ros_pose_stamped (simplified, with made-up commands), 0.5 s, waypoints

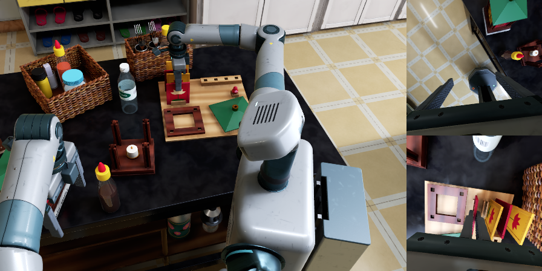R 418 -679 106, 0 0 -100, 32 -95 0, 8. L 514 95 378, 0 0 -100, 0 -100 0, 128. Base. Camera 152 528 1188, 8 -66 -75, -99 -17 4
right_pose: {position: {x: 0.4182, y: -0.6787, z: 0.1058}, orientation: {x: 0.986, y: 0.164, z: -0.001, w: 0.001}}
right_gripper: {position: 0.0082}
left_pose: {position: {x: 0.5141, y: 0.0952, z: 0.3779}, orientation: {x: -1.000, y: -0.001, z: 0.001, w: 0.001}}
left_gripper: {position: 0.1280}
base: {forward: 0.0000, left: 0.0000, turn_left: 0.000}

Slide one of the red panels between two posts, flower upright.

right_pose: {position: {x: 0.4197, y: -0.6753, z: 0.1365}, orientation: {x: 0.986, y: 0.166, z: 0.000, w: 0.002}}
right_gripper: {position: 0.0000}
left_pose: {position: {x: 0.5139, y: 0.0949, z: 0.3780}, orientation: {x: -1.000, y: -0.001, z: 0.000, w: 0.000}}
base: {forward: 0.0000, left: 0.0001, turn_left: 0.000}
